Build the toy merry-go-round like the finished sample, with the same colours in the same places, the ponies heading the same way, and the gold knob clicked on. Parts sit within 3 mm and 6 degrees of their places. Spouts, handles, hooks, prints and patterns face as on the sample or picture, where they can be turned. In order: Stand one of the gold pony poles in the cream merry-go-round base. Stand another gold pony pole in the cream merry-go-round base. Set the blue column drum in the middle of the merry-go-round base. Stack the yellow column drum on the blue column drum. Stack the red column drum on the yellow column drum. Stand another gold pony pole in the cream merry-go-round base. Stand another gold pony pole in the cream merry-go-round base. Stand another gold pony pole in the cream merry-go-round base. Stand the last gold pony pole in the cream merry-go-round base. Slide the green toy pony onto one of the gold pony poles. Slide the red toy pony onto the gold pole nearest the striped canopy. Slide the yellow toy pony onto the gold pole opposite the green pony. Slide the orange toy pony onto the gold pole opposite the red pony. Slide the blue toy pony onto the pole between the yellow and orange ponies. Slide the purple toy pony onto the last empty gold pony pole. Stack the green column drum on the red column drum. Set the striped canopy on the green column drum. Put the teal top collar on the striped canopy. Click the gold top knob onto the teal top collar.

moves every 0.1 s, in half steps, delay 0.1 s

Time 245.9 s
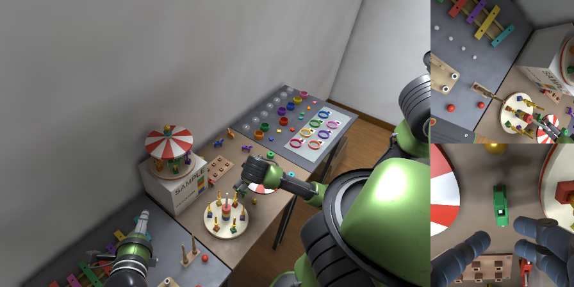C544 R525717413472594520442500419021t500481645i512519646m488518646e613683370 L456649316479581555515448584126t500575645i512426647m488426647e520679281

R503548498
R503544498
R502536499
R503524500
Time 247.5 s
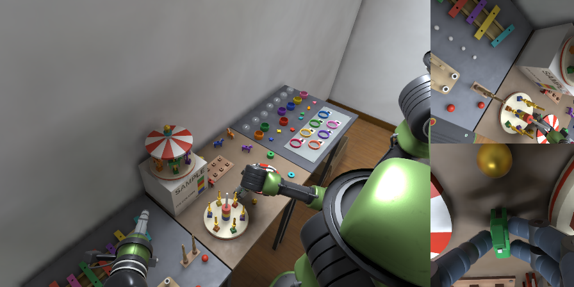C544 R525726412472594520442500419010t500486645i512513647m488513646e615684370 L456649316479581555515448584126t500575645i512426647m488426647e520679281

Ri500490496m500491497
hold
hold
R503484500
R504470499497496500500
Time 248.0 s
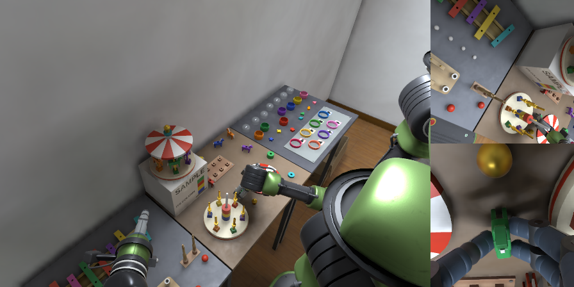C544 R525726412472594520442500419010t500486645i512512646m488513646e615684370 L456649316479581555515448584126t500575645i512426647m488426647e520679281

R510450497490484500500
R518436494483468501500
R531422481474452502500
R539412465471438505500
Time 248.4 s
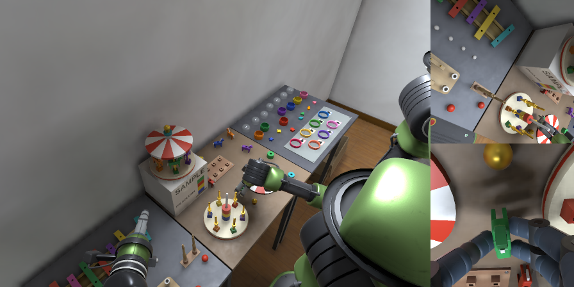C544 R527719411471595511450495414010t500486645i512512646m488513646e617684370 L456649316479581555515448584126t500575645i512426647m488426647e520679281

R533410441474432505500
R519412420481432508500
R494418398491434507500
R473426384499438508500
